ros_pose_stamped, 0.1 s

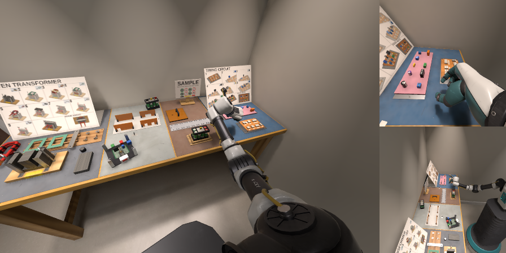R 528 -629 76, 43 -30 -85, -48 -88 7, 17, tips 15 24 124, 15 69 125, 6 44 74, -10 40 66, -22 39 60. Base. Head -30 38. Camera 107 -48 566, 63 -39 -67, -50 -87 4
pose: {position: {x: 0.5279, y: -0.6287, z: 0.0762}, orientation: {x: 0.935, y: -0.228, z: 0.255, w: 0.098}}
gripper: {position: 0.0173}
thumb: {thumb_x: 0.0148, thumb_y: 0.0242, thumb_z: 0.1240}
index: {index_x: 0.0152, index_y: 0.0694, index_z: 0.1255}
middle: {middle_x: 0.0065, middle_y: 0.0436, middle_z: 0.0741}
ring: {ring_x: -0.0101, ring_y: 0.0400, ring_z: 0.0658}
little: {little_x: -0.0217, little_y: 0.0393, little_z: 0.0597}
base: {forward: 0.0000, left: 0.0000, turn_left: 0.000}
head: {pan: -0.523, tilt: 0.664}

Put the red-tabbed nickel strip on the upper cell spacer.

pose: {position: {x: 0.5292, y: -0.6519, z: 0.0711}, orientation: {x: 0.908, y: -0.307, z: 0.261, w: 0.110}}
gripper: {position: 0.0177}
thumb: {thumb_x: 0.0150, thumb_y: 0.0237, thumb_z: 0.1240}
index: {index_x: 0.0151, index_y: 0.0695, index_z: 0.1255}
middle: {middle_x: 0.0057, middle_y: 0.0435, middle_z: 0.0740}
ring: {ring_x: -0.0102, ring_y: 0.0401, ring_z: 0.0658}
little: {little_x: -0.0215, little_y: 0.0394, little_z: 0.0598}
head: {pan: -0.522, tilt: 0.664}
